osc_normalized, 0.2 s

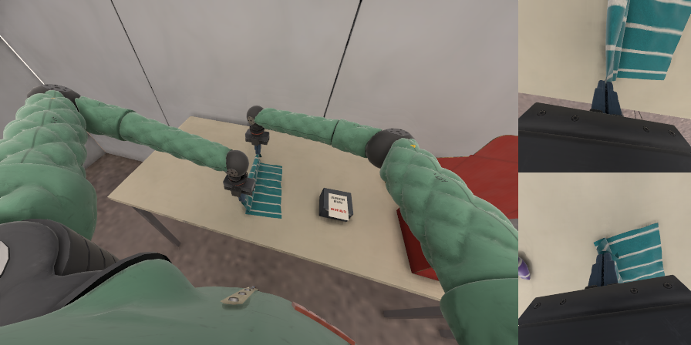R 789 235 95, 0 -3 -100, 0 -100 3, 1. L 490 211 99, 0 -3 -100, 1 -100 3, 2. Base. Head 17 49. Camera 140 29 716, 62 19 -76, 30 -96 0

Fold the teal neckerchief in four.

[0.005, 0.086, 0.044, 0.025, 0.005, 0.000, 0.95, 0.002, 0.111, 0.048, 0.021, -0.004, -0.001, 0.95, 0.000, 0.000, 0.000, 0.000, 0.000]
